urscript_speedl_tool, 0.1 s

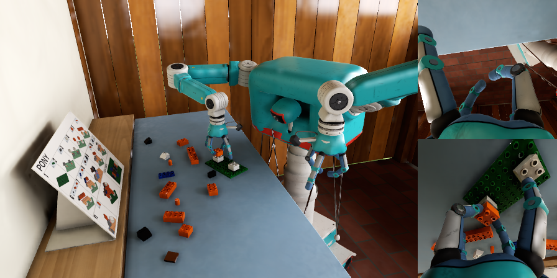R 7 592 1127, -1 100 0, -78 -1 -63, 25, tips 0 -19 122, 75 0 122, 0 20 122, -76 0 122. L 283 450 691, 0 100 0, -74 0 67, 12, tips 0 13 111, 96 0 109, 0 -13 111, -95 0 110. Base. Camera 651, -2 43 90, 100 5 0

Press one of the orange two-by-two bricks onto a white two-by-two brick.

speedl(in_tool([0.002, -0.002, 0.012, 0.00, 0.00, 0.00]), a=5) # right
rq_move(234) # right
set_thumb([0.000, 0.000, 0.000]) # right
set_index([0.000, 0.000, 0.000]) # right
set_middle([0.000, 0.000, 0.000]) # right
set_ring([0.000, 0.000, 0.000]) # right
speedl(in_tool([0.000, 0.000, 0.000, 0.00, 0.00, 0.00]), a=5) # left
rq_move(231) # left
set_thumb([0.000, 0.000, 0.000]) # left
set_index([0.000, 0.000, 0.000]) # left
set_middle([0.000, 0.000, 0.000]) # left
set_ring([0.000, 0.000, 0.000]) # left
set_base([0.000, 0.000, 0.00])
